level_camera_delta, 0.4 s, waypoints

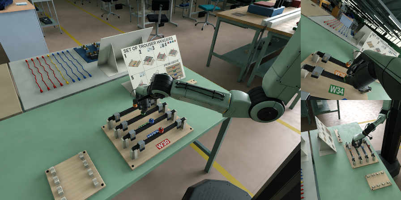R -25 590 657, -4 100 8, -39 -9 92, 7, tips 19 42 149, 27 68 151, 5 67 150, -16 62 145. Base. Camera 709, 1 63 77, 100 -2 0

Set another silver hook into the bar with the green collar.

R498499500500542499493t502513496i500492496m500496498r500501500 B500500500
